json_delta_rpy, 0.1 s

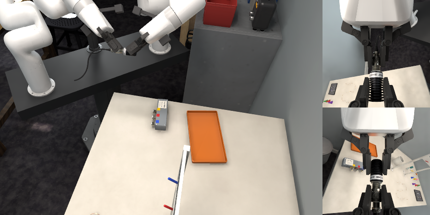R 363 -47 291, 81 28 -52, 58 -48 66, 17. L 409 9 292, -11 -84 -53, -58 49 -65, 24. Camera 1081 -305 856, -53 35 -77, 51 86 4

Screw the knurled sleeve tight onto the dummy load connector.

{"right": {"position": {"x": 1.8, "y": -1.5, "z": 1.5}, "rotation": {"roll": 4.9, "pitch": 5.7, "yaw": 0.3}, "grip": 0.00}, "left": {"position": {"x": 0.0, "y": 0.1, "z": 0.0}, "grip": 0.00}}
